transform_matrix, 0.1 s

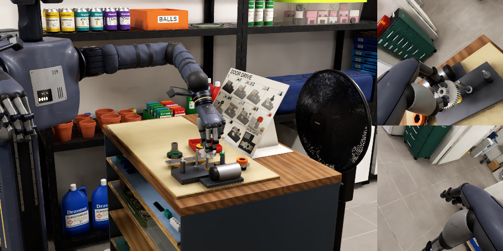R 454 -353 306, 0 0 -100, 100 0 0, 96, tips 15 -12 123, 21 106 124, 4 106 125, -13 107 122, -28 104 102. L 555 258 110, 1 0 -100, -86 50 -1, 10, tips 16 -36 124, 23 -61 125, 6 -61 125, -10 -43 56, -22 -41 51. Base. Camera 1283 -882 590, -55 78 -29, 82 58 0
right matrix: 0.000 1.000 0.000 0.454 1.000 0.000 0.000 -0.353 0.000 0.000 -1.000 0.306; gripper: 0.096; thumb: 0.015 -0.012 0.123; index: 0.021 0.106 0.124; middle: 0.004 0.106 0.125; ring: -0.013 0.107 0.122; little: -0.028 0.104 0.102
left matrix: -0.503 -0.864 0.009 0.555 -0.864 0.503 0.002 0.258 -0.007 -0.006 -1.000 0.110; gripper: 0.010; thumb: 0.016 -0.036 0.124; index: 0.023 -0.061 0.125; middle: 0.006 -0.061 0.125; ring: -0.010 -0.043 0.056; little: -0.022 -0.041 0.051
base: 0.000 0.000 0.000

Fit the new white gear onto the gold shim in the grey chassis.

left matrix: -0.503 -0.865 0.008 0.555 -0.865 0.503 0.002 0.257 -0.006 -0.006 -1.000 0.105; gripper: 0.000; thumb: 0.018 -0.046 0.121; index: 0.022 -0.055 0.124; middle: 0.006 -0.056 0.123; ring: -0.011 -0.042 0.056
